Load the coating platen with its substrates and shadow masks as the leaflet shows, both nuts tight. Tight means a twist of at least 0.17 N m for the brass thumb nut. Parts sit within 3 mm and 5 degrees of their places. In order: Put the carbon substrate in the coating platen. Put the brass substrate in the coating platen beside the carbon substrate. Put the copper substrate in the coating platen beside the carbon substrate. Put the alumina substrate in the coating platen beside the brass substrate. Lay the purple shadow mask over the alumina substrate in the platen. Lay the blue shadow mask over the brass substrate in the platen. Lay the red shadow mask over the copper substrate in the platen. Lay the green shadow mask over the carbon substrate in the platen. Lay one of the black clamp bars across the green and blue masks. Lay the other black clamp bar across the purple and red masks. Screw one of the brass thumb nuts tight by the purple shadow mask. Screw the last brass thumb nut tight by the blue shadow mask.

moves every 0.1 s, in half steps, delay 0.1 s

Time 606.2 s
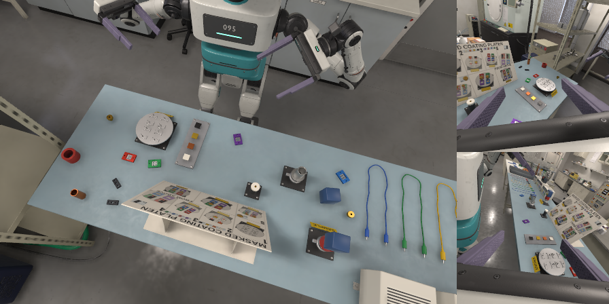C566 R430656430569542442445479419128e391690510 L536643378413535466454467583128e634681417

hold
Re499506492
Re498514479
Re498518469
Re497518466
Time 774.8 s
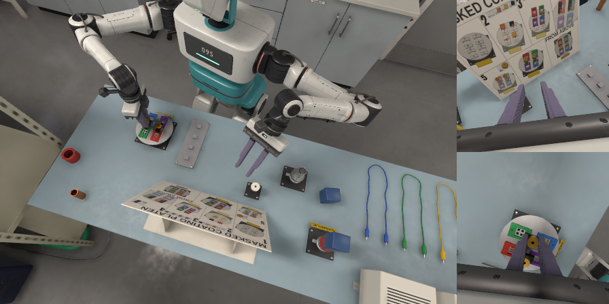C566 R423710374500600500517500599023e378650434 L519682313461582457426500567036e614652356

R499500502502562501500
R497500500502522501500
hold
hold
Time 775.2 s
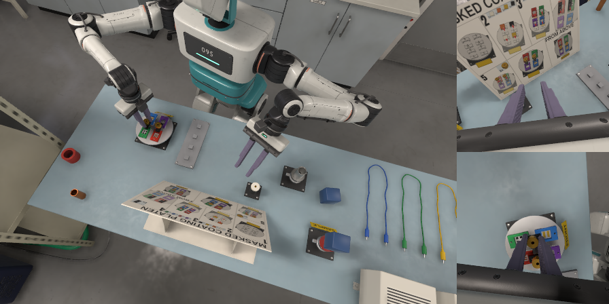C566 R423710374500600500561500580023e378649434 L519682313461582457426500567036e614652356

R497500500500498500510
R497500500500496500509
R497500500500484500500
R497500500502468501500
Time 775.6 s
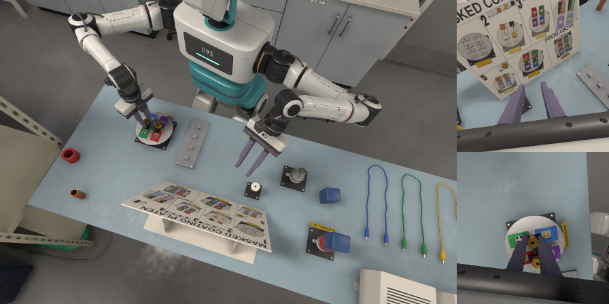C566 R423710374500600500559500581023e378649434 L519682313461582457426500567036e614652356

R500500500500436500500
R503500500500406500500
R500500500500394500500
R500502500500392500500
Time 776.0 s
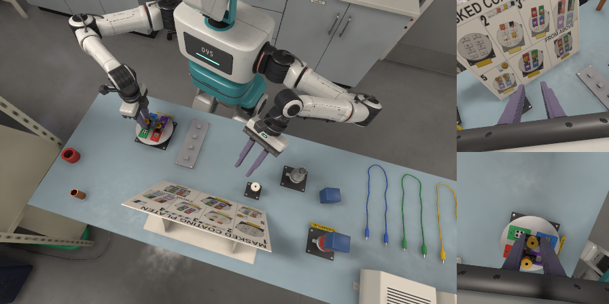C566 R423710374500600500508500600032e378650434 L518682313461582457426500567036e614652356

R500502500500392500500e500498500
R500500500500392500500
R501498498500392500500
R500500500500392500500
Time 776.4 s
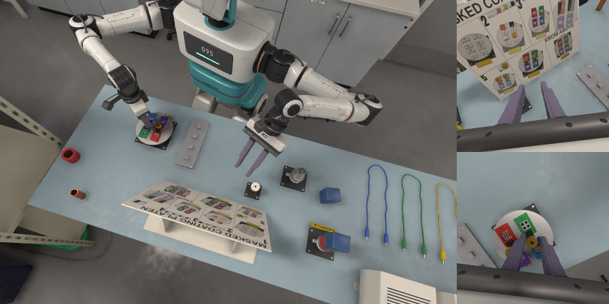C566 R423710374500600500433500574032e378651433 L518682313461582457426500567036e614652356

R500500500498392499500
R500500500498392499500
R500500500500392500500
R500500500500392500500
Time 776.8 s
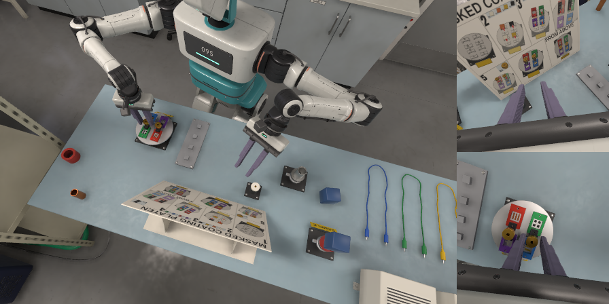C566 R423710374500600500400500501032e378652433 L518682313461582457426500567036e614652356

R500500500500392500500
R500500500500392500500e501498498
R500500500500392500500
R500500500500392500500
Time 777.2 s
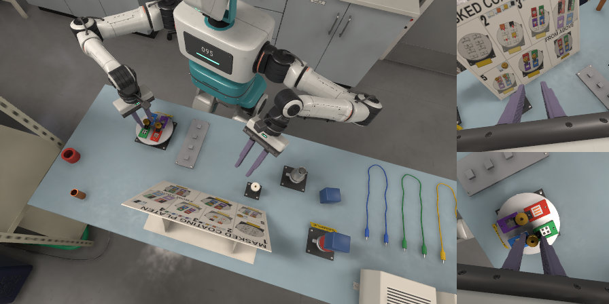C566 R423710374500600500431500427032e378653433 L518682313461582457426500567036e614652356

R500500500500392500500
R500500500500392500500
R500500500500392500500
R500500500500392500500
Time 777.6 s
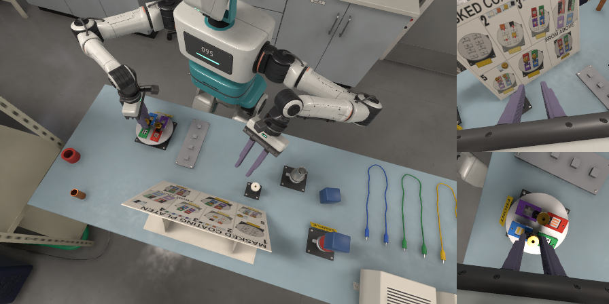C566 R423710374500600500506500400032e378654433 L518682313461582457426500567036e614652356

R500500500500392500500e500498500
R500500500500392500500
R500500500500394500500
R500500500500394500500
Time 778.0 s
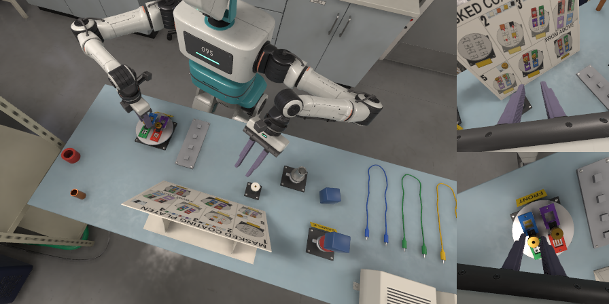C566 R423710374500600500577500437032e378654433 L518682313461582457426500567036e614652356

R500500500500392500500
R500500500500392500500
R500500500500392500500
R500500500500398500500
